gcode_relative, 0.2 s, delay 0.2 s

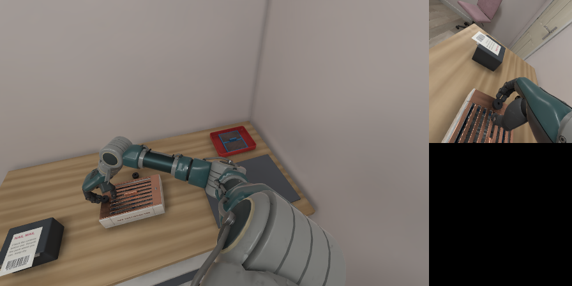R 584 -244 82, -2 -1 -100, 83 56 -2, 34, tips 15 22 125, 24 71 125, 6 71 125, -10 40 65, -22 39 59. Base. Head -64 44. Camera 88 -79 692, 31 -65 -69, -90 -43 0

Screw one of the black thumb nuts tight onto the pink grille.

G91 G1 X1.5 Y-0.1 Z0.4 A0.0 B0.2 C23.1 S33.8
